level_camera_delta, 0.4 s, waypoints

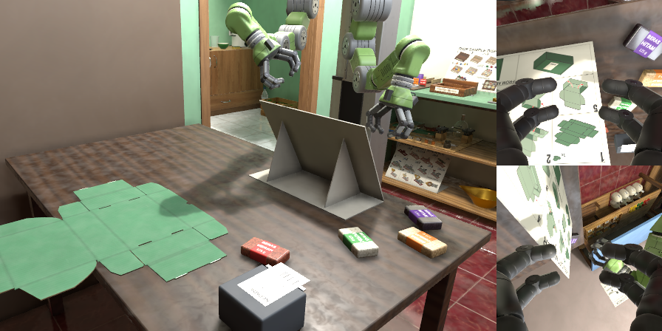R 133 203 1327, 65 72 -24, 72 -47 51, 47, tips 18 -32 131, 18 31 130, -18 31 130, -18 -32 130. L 412 342 1176, -23 97 -13, 49 0 -87, 47, tips 18 31 130, 18 -32 130, -18 -32 130, -18 32 130. Base. Camera 544, 1 35 94, 100 -2 0

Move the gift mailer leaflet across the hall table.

R500500500500500500499t500500500i500500500m500500500r500500500 L501500500500500500501t500500500i500500500m500500500r500500500 B547576530
